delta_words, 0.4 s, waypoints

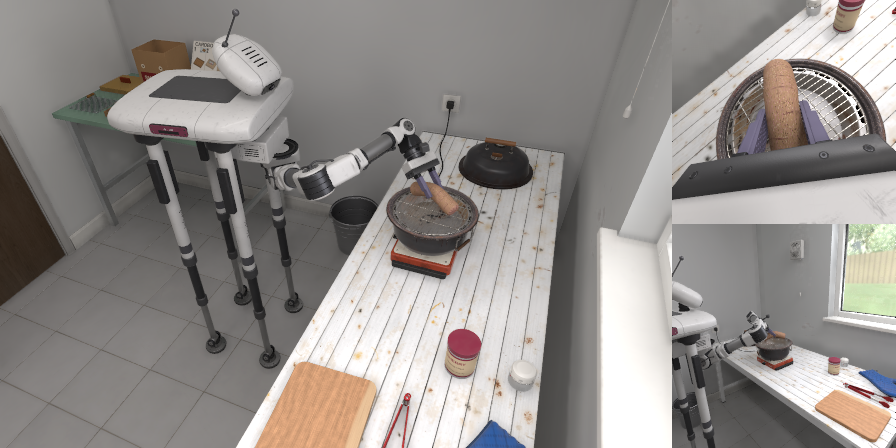R 281 869 1239, 42 68 -60, -82 0 -58, 41. Base. Camera 1118, -3 62 78, 100 4 0

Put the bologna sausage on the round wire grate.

R down 33 away 1 tipaway 0 close 1 B500500500
